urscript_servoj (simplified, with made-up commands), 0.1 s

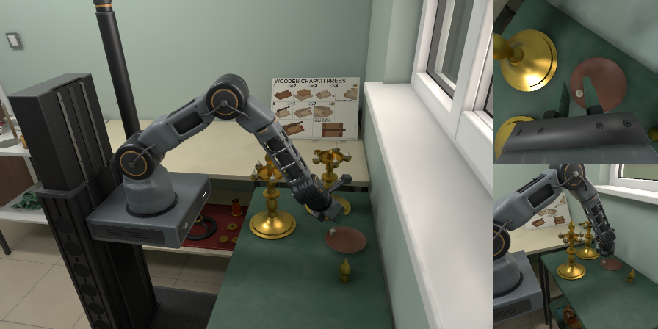R joints -5 52 98 92 25 53, 611 127 81, 44 47 -77, 72 -69 -1, 26. Torso joints 486. Base. Camera 579 -804 757, -22 85 -47, 97 22 -6
servoj([-0.0832, 0.9026, 1.7040, 1.6120, 0.4448, 0.9282])
rq_move(185)
set_torso([0.486])
set_base([0.000, 0.000, 0.0000])

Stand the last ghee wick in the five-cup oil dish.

servoj([-0.0833, 0.9130, 1.7009, 1.6263, 0.4448, 0.9122])
